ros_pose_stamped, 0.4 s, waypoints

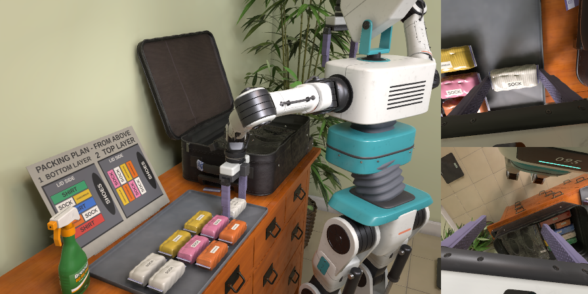R 294 -85 452, 0 0 -100, 0 100 0, 128. L 201 435 32, 0 0 -100, 53 -85 0, 111. Base. Camera -805 1087 687, 81 -48 -35, -51 -86 0
right_pose: {position: {x: 0.2935, y: -0.0855, z: 0.4521}, orientation: {x: 0.001, y: 1.000, z: 0.001, w: 0.000}}
right_gripper: {position: 0.1280}
left_pose: {position: {x: 0.2009, y: 0.4348, z: 0.0322}, orientation: {x: -0.962, y: -0.273, z: -0.002, w: 0.001}}
left_gripper: {position: 0.1113}
base: {forward: 0.0000, left: 0.0000, turn_left: 0.000}

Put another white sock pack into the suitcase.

right_pose: {position: {x: 0.2928, y: -0.0859, z: 0.4522}, orientation: {x: 0.001, y: 1.000, z: 0.001, w: 0.000}}
left_pose: {position: {x: 0.2009, y: 0.4348, z: 0.0501}, orientation: {x: -0.962, y: -0.273, z: 0.001, w: -0.002}}
left_gripper: {position: 0.1013}
